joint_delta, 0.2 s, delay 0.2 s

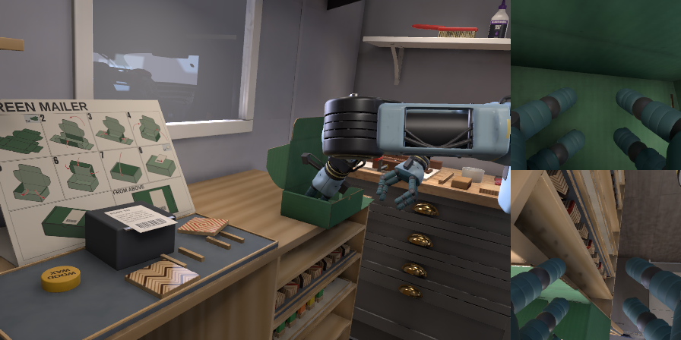R joints 62 91 -83 122 -68 41 22, 408 -248 905, 27 61 -75, -96 22 -17, 46, tips 19 -31 131, 19 31 131, -19 31 131, -19 -31 132. L joints 87 33 -103 106 -127 49 5, 534 5 914, 51 -35 -79, -1 -91 41, 30, tips 18 23 131, 19 -23 131, -19 -17 127, -19 23 131. Torso joints 691. Base. Camera 74 956 1226, 56 -80 -22, -81 -59 8

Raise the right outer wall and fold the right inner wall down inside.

R495508496500517485485501t500500500i500501499m500500500r500500500 L488499492495488494504499t500499500i500500500m500449500r500500500 T499 B500500500
